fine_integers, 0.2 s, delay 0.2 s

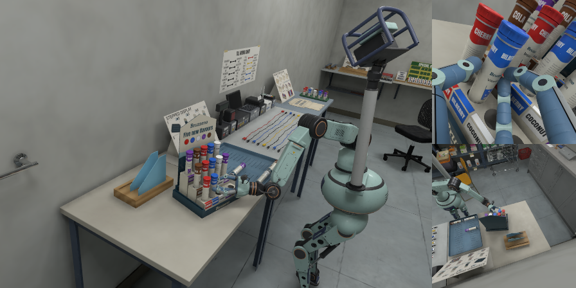R 444 634 113, 89 46 0, 46 -89 -1, 22, tips 0 -40 147, 8 4 147, -8 4 147. Base. Camera -80 1707 853, 41 -81 -41, -86 -49 11
44430,63436,11258,-19504,-4686,-19507,2218,0,-3994,14706,773,363,14696,-764,436,14687,0,0,0

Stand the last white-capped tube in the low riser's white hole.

40453,58468,11675,-21089,-2178,-18698,2190,0,-4001,14705,718,337,14637,-709,444,14694,-1,17,0
